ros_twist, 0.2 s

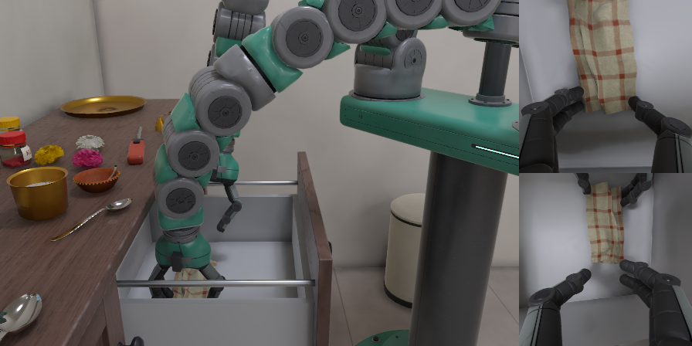R 579 -199 669, 28 9 -96, 82 -55 19, 40, tips 0 -29 145, 12 28 146, -12 28 146. L 686 -85 594, -8 -16 -98, -73 68 -5, 63, tips 0 42 145, 12 -38 146, -12 -39 147. Camera 982 582 1102, -53 -77 -35, -82 57 -1

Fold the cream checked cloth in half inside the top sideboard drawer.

right_twist: {linear: {x: 0.000, y: 0.000, z: 0.000}, angular: {x: 0.00, y: 0.00, z: 0.00}}
right_gripper: {position: 0.040}
right_thumb: {thumb_x: 0.000, thumb_y: 0.000, thumb_z: 0.000}
right_index: {index_x: 0.000, index_y: 0.000, index_z: 0.000}
right_middle: {middle_x: 0.000, middle_y: 0.000, middle_z: 0.000}
left_twist: {linear: {x: 0.005, y: -0.004, z: 0.004}, angular: {x: -0.01, y: -0.01, z: -0.04}}
left_gripper: {position: 0.049}
left_thumb: {thumb_x: 0.000, thumb_y: -0.005, thumb_z: 0.000}
left_index: {index_x: 0.000, index_y: 0.005, index_z: 0.000}
left_middle: {middle_x: 0.000, middle_y: 0.000, middle_z: 0.000}
